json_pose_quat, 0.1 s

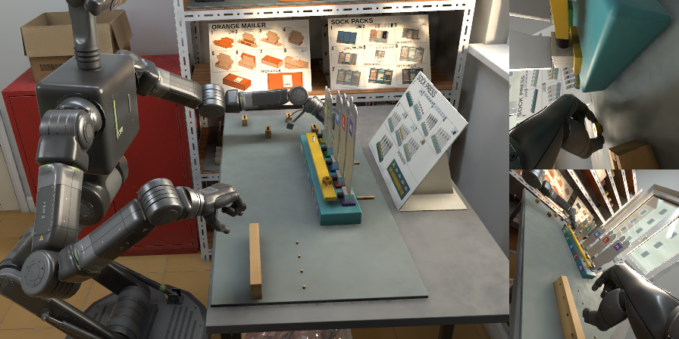R 415 -313 152, 38 24 -89, 51 76 42, 22, tips 15 21 124, 15 73 126, 6 43 74, -10 40 66, -22 39 59. L 731 429 23, 60 44 -67, -60 80 0, 13, tips 15 -27 124, 15 -65 125, 6 -45 63, -10 -43 56, -22 -42 52. Base. Camera 565 -1257 807, -9 87 -48, 100 8 -4
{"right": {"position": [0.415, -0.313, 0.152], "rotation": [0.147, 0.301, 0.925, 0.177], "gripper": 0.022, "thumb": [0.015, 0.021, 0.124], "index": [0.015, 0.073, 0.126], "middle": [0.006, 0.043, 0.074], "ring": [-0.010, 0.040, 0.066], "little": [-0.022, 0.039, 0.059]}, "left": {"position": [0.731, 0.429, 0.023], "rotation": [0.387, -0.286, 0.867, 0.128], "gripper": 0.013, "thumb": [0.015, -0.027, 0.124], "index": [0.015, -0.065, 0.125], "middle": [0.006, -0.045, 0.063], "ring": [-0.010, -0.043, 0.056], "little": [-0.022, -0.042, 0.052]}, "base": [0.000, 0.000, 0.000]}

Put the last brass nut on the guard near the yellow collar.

{"right": {"position": [0.416, -0.313, 0.152], "index": [0.015, 0.072, 0.126], "middle": [0.006, 0.044, 0.075], "ring": [-0.010, 0.041, 0.065], "little": [-0.021, 0.039, 0.059]}, "left": {"position": [0.727, 0.429, 0.043], "rotation": [0.385, -0.285, 0.869, 0.127], "gripper": 0.000, "thumb": [0.015, -0.033, 0.123], "index": [0.016, -0.059, 0.124], "little": [-0.021, -0.042, 0.051]}}
